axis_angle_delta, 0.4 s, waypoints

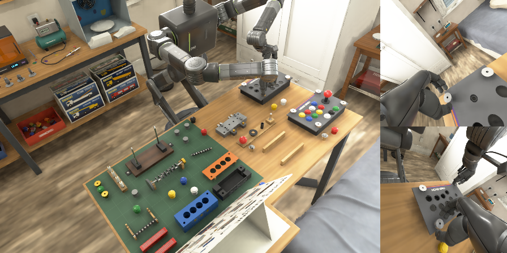R 541 23 879, 0 0 -100, -58 82 0, 33, tips 15 23 125, 24 71 125, 7 71 125, -10 40 66, -22 39 60. L 416 217 878, 0 0 -100, 1 -100 0, 32, tips 16 -23 124, 24 -70 125, 6 -71 125, -10 -40 66, -22 -39 60. Base. Camera 1192 -866 1735, -59 40 -70, 63 77 -10

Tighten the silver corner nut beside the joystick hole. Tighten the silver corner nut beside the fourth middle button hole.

right position: 0.0 0.0 -1.2; rotation: -0.14 -0.99 -0.07 0.1; gripper: 3.3; thumb: 0.0 0.0 0.0; middle: 0.0 0.0 0.0; ring: 0.0 0.0 0.0; little: 0.0 0.0 -0.1
left position: 0.0 0.0 -1.2; rotation: -0.16 -0.99 -0.07 0.1; thumb: 0.0 0.0 0.0; index: 0.0 0.0 0.0; middle: -0.1 0.1 0.0; ring: 0.0 0.0 0.0; little: 0.0 0.0 0.0
base: 0.0 0.0 0.0
